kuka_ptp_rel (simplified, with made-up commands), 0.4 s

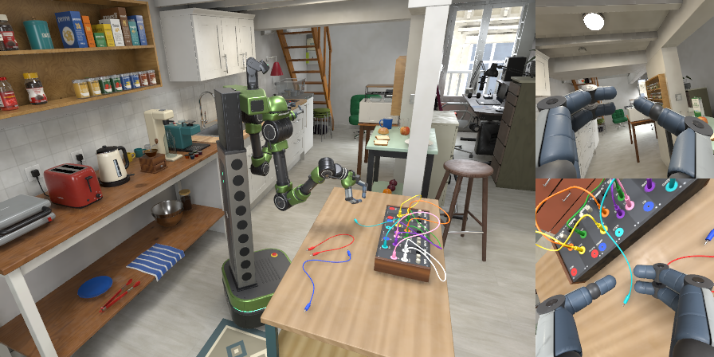R joints 62 1 139 46 -89 115, 375 -550 173, 39 -43 -82, -92 -29 -28, 21, tips 0 -19 130, 12 19 131, -12 19 131. L joints 41 2 143 58 -53 29, 497 474 450, 69 52 51, 69 -69 -22, 21, tips 0 20 130, 12 -18 131, -12 -18 131. Torso joints 529. Base. Camera -446 -1693 877, 28 88 -39, 95 -32 -5

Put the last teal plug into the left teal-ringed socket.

R: PTP_REL {A1 -8.81, A2 0.36, A3 -2.31, A4 -10.64, A5 -1.68, A6 18.14}
R: GRIP(21.5)
L: GRIP(20.8)
